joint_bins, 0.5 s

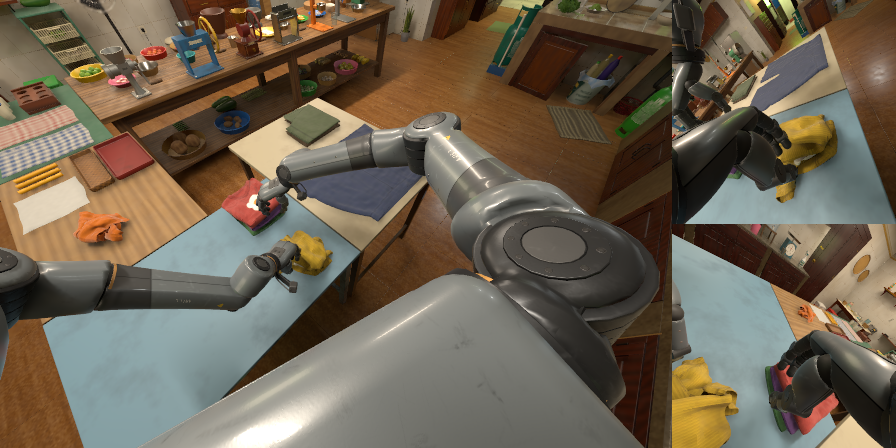R joints 66 43 -87 78 107 -28 -37, 624 -59 177, 3 6 -100, 37 93 7, 33, tips 17 22 123, 26 72 124, 6 72 124, -15 72 121. L joints 77 34 -127 102 -10 -36 118, 438 -42 123, 5 -5 -100, -74 67 -7, 24, tips 17 -26 124, 25 -67 124, 6 -67 125, -14 -67 121. Torso joints 814. Base. Camera 113 -32 796, 49 -25 -83, -46 -89 0

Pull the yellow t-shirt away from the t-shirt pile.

128 128 128 128 128 128 128 89 128 128 128 128 128 128 128 128 128 128 128 128 106 119 132 104 104 132 134 68 128 128 128 128 128 128 128 127 128 128 127 128 128 128 128 128
